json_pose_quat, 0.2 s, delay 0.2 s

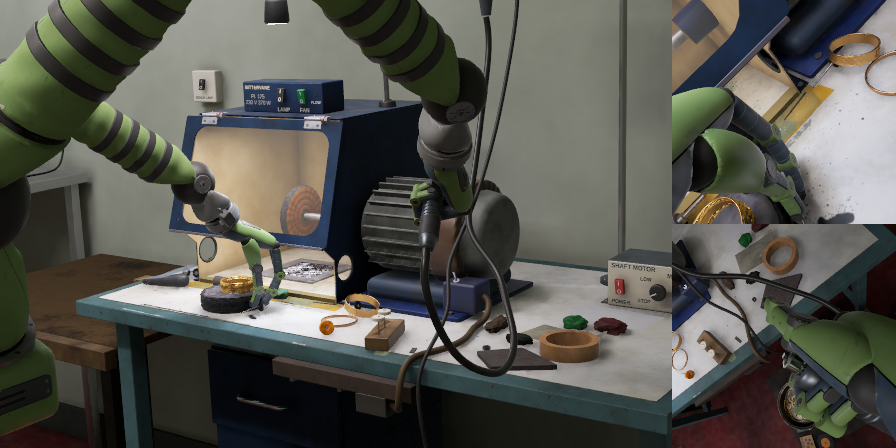R 572 -422 270, 4 85 -53, 64 -43 -64, 0, tips 73 113 91, 22 34 57, 5 35 55. L 861 82 26, 1 0 -100, -93 37 0, 3, tips 14 -31 146, 23 -49 144, 6 -50 144. Camera -623 -1242 565, 78 60 -20, 60 -80 -4
{"right": {"position": [0.572, -0.422, 0.270], "rotation": [0.450, -0.826, -0.289, -0.180], "gripper": 0.000, "thumb": [0.073, 0.113, 0.091], "index": [0.022, 0.034, 0.057], "middle": [0.005, 0.035, 0.055]}, "left": {"position": [0.861, 0.082, 0.026], "rotation": [0.003, -0.561, 0.828, 0.000], "gripper": 0.003, "thumb": [0.014, -0.031, 0.146], "index": [0.023, -0.049, 0.144], "middle": [0.006, -0.050, 0.144]}}

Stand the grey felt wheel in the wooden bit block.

{"right": {"position": [0.573, -0.422, 0.270], "rotation": [0.447, -0.828, -0.288, -0.178], "thumb": [0.073, 0.112, 0.091], "index": [0.022, 0.042, 0.056], "middle": [0.005, 0.037, 0.053]}, "left": {"position": [0.857, 0.072, 0.027], "rotation": [0.003, -0.528, 0.850, 0.000], "gripper": 0.000, "thumb": [0.015, -0.036, 0.146], "index": [0.023, -0.045, 0.142], "middle": [0.006, -0.047, 0.143]}}
